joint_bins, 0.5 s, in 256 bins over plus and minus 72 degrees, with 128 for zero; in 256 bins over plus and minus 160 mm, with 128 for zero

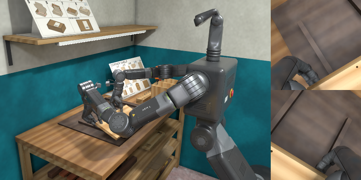R joints 78 0 -81 55 76 -86 55, 501 60 79, -61 7 -79, 80 1 -61, 12, tips 15 35 122, 17 63 124, 6 62 124, -10 43 56, -22 42 51. L joints 50 30 -28 75 53 -106 27, 500 252 80, -59 -21 -78, -80 1 61, 13, tips 16 -34 122, 21 -63 124, 7 -61 124, -10 -43 56, -22 -42 51. Torso joints 303. Base. Camera -278 1110 689, 51 -79 -34, -83 -55 3

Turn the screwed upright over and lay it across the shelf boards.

139 141 128 169 110 127 154 0 127 128 130 128 129 129 128 127 128 128 128 128 128 128 128 125 141 133 164 130 136 141 0 127 129 129 128 127 129 128 127 129 128 128 128 128 128 128 128 128 128 128
